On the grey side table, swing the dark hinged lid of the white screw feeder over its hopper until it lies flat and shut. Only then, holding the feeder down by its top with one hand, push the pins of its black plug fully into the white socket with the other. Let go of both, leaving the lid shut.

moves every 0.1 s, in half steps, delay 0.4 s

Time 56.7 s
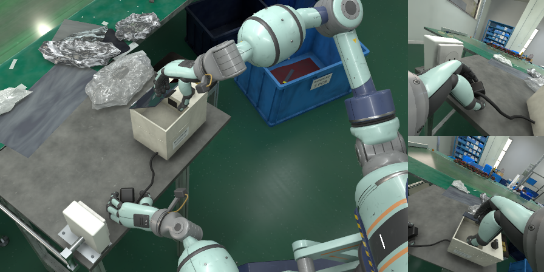C554 R489720435481598492421489561050t515514624i521579625m504580625r488580622e589674474 L460763397477559578597511521048t515485624i521422625m504422625r488421622e541727295

R508526496 Lt500496500i500505500m500505500r500505500
R507518498 L503500499t500496500i500505500m500505500r500505500
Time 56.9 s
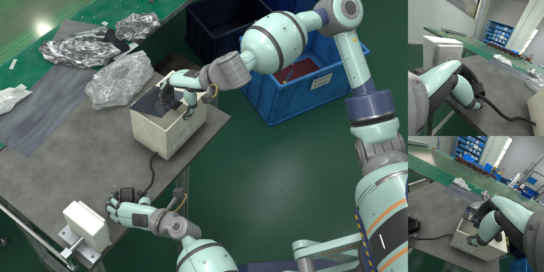C554 R491725434481598492421490561050t515514624i521579625m504580625r488580622e589675475 L460763397477559578597511521042t515482624i521425625m504425625r488424622e541727295

R504512499 Lt500496500i500505500m500505500r500505500
R504510501 Lt500493499i500505499m500502499r500506500
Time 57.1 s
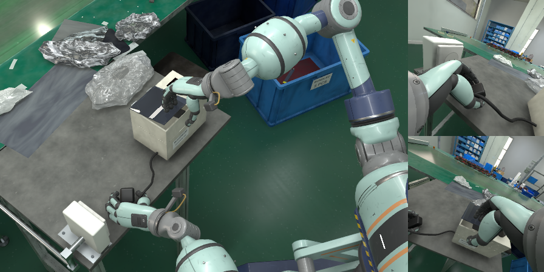C554 R492729433481598492421490561050t515514624i521579625m504579626r488580622e588677475 L459763397477559578597511521037t515480624i521429625m504428625r488427622e541727295

R502510501 Lt502474493i500515496m500508497r500506500
R502508501m500500499 Lt504458483i499524491m500513495
